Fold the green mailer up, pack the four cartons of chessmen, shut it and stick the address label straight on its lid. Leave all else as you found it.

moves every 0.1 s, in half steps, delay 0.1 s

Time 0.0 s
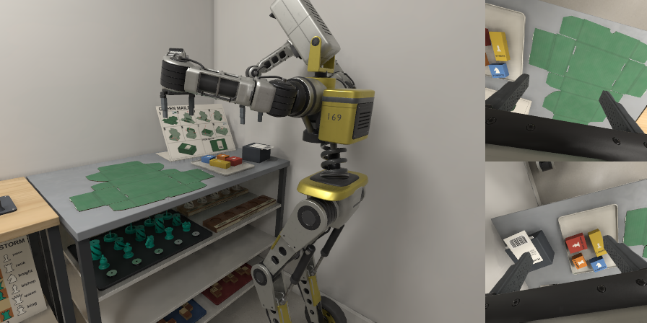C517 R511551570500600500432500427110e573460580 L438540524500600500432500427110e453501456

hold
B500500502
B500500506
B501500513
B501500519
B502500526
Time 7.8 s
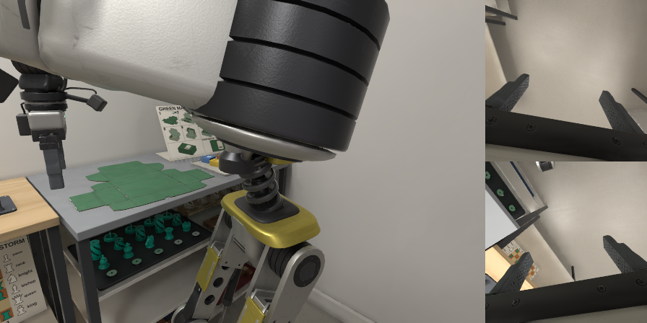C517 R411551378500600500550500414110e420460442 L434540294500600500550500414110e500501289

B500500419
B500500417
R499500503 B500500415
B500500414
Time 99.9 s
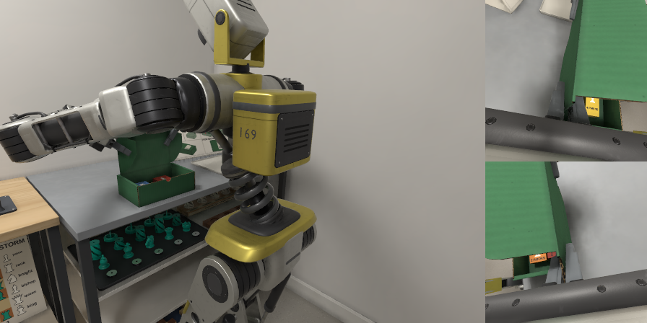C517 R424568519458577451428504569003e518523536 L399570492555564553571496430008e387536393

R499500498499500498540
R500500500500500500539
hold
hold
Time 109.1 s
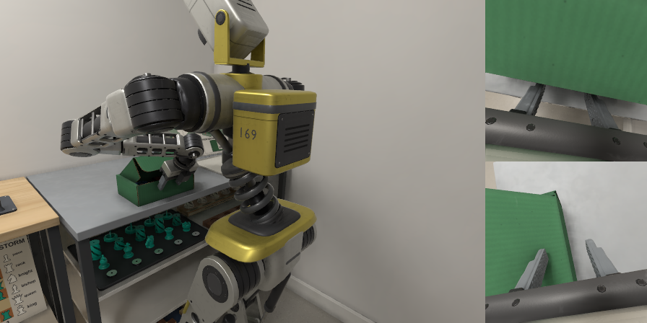C517 R409580506467587463427501568060e499523528 L437594477453576544568500573061e400541421

L522472480495502493460e498466516
L542442461491504489460e496426532
L536422466488502486460e492402529
L515414483485500485478e488416507
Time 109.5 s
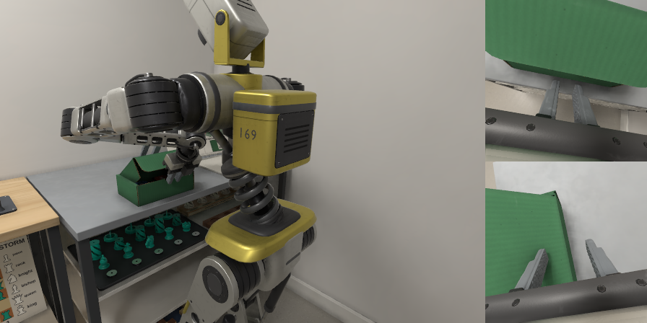C517 R409580506466587463427501568060e499523528 L442588473457580542569499572022e399534424

L493418505485500485500e485434489
L480434519487500488500e484454483
L474476526491500493500
L477516522497500497500
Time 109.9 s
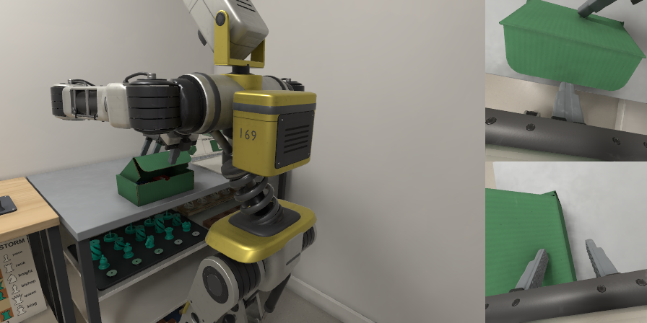C517 R409580506466587463427501568060e499523528 L441571474466588533569500572000e396519423

L481538517
L483538516
L478532520
L474526526
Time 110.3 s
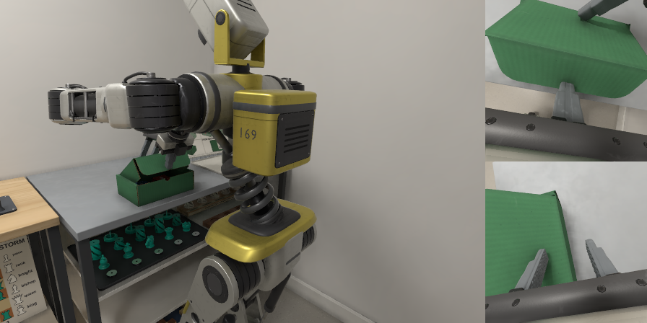C517 R409580506466587463427501568060e499523528 L437578478466588532569500572000e395522421

L482514518
L492506507
hold
L498500501
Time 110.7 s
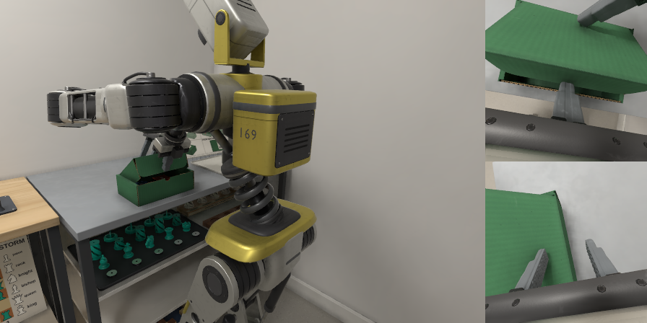C517 R409580506466587463427501568060e499523528 L434581481466588532569500572000e395523420

R500504500 L498502501
R504506498 L499516503
R507508497 L501528502500498500500
R509510496 L498522501
R508510494 L498510501
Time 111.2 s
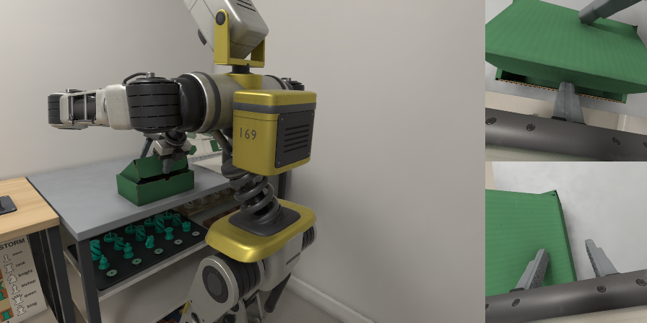C517 R409581506466587464427500569059e500523529 L434584481466589532569500572000e395525421

R508510494 L498502501
R508510494 L500500500
R507510495
R505512496 L500496500
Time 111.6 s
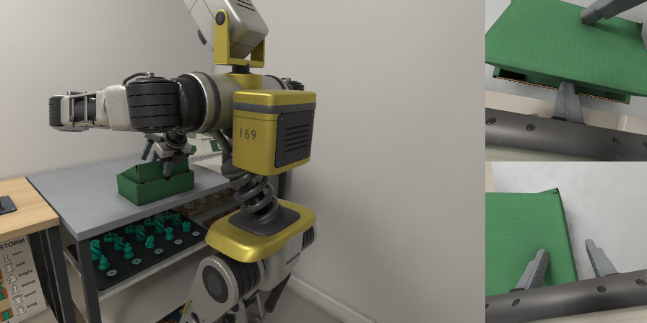C517 R410582505465587464428500569059e501524529 L435585480466589532569500572000e395526421

R506512493 L509482490
R506512493 L518466482
R505514496 L522456480
R503516497500500500500 L517452484
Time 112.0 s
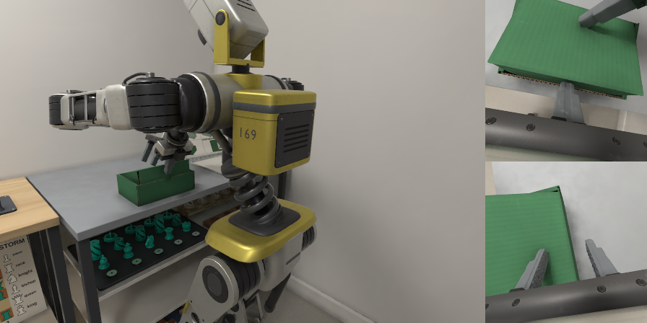C517 R411583504466587464427500569060e501524529 L437581478466588532569500573000e395525421

R502514499 L510448492
R502512499 L504450498
R500512500 L502468499
R500512500 L500490500
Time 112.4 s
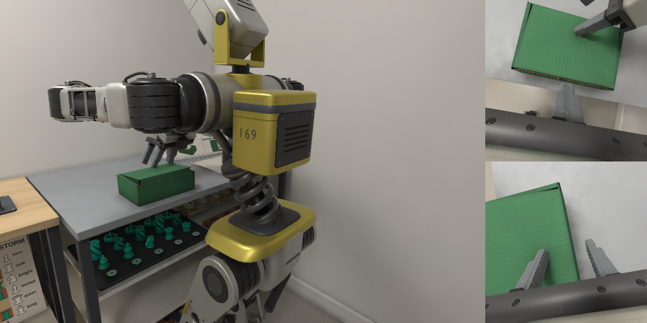C517 R412585504466586463427500569059e501525529 L439570476466588532569500573000e395519422

R500512500
R500512500
hold
R500508500
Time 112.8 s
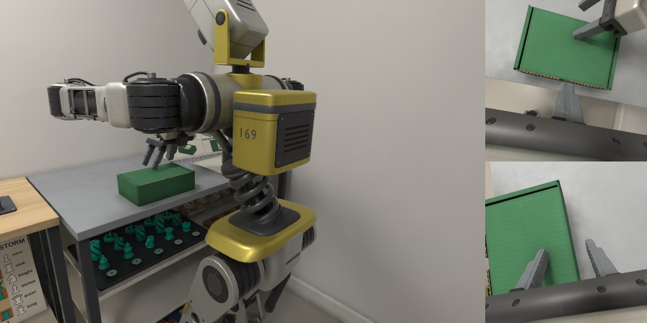C517 R412587504466586463427501569060e501526529 L439569476466588532569500573000e395519422

hold
hold
R513460510503512501462 L500500500500500500519
R526420522503528501500e553440528
R547420541502552504500
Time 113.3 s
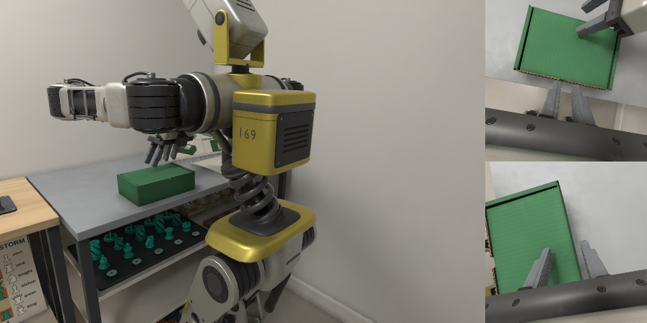C517 R413581505463587466432500573029e503525530 L439569476466588532569500573019e395519422

R569458552500572504500 L495498498500504500500
R581478560498582505500 L464498491500528500500
R581480560498584505500 L432494482502556499500e444480378
R583482559500582504500 L416494474502570499500
